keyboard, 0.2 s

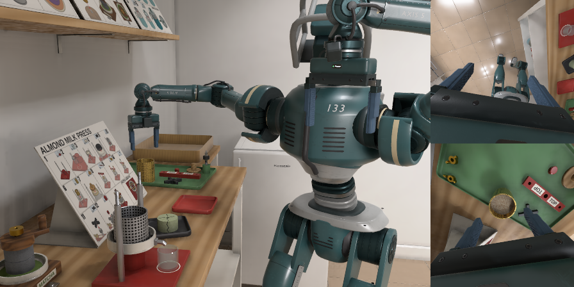R -273 344 1534, 0 100 -1, 85 1 53, 85. L 235 129 767, 0 100 0, -76 0 65, 110. Base. Camera 491, 0 21 98, 100 0 0

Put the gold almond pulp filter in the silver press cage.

R> a1 f26 w5
